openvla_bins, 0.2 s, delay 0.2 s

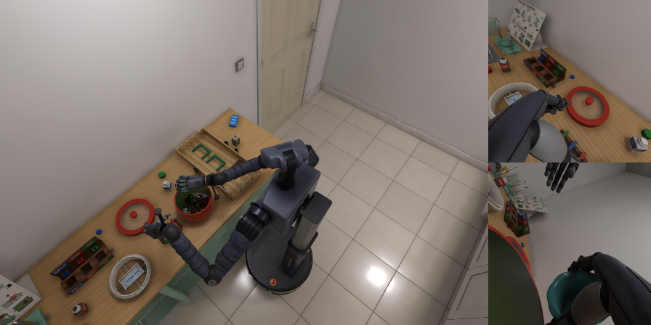R -342 140 1485, -70 15 70, -70 7 -71, 86, tips 22 -6 125, 22 95 125, 0 95 129, -19 89 124, -43 72 111. L -433 288 1284, -10 -19 98, 92 -39 2, 96, tips 15 12 123, 21 -106 124, 4 -106 125, -13 -107 122, -28 -104 102. Base. Camera 1501, -5 -55 -84

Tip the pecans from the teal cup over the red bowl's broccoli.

127 125 129 104 144 123 189 128 128 128 128 128 128 128 128 128 128 128 128 128 128 128 128 128 128 128 128 128 255 128 128 128 128 128 128 128 128 128 128 128 128 128 128 128 128 128 128
